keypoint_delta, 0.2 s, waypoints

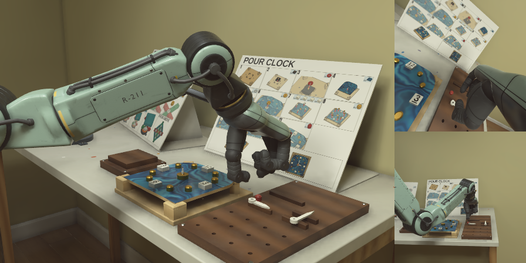R 105 276 724, 0 100 1, 83 0 56, 10, tips 22 36 129, 24 77 130, 8 53 89, -13 49 80. Camera 1164, 0 24 97, 100 0 0

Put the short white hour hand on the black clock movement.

R500511500496499498504499502t500500500i500500500m500500500r500500500
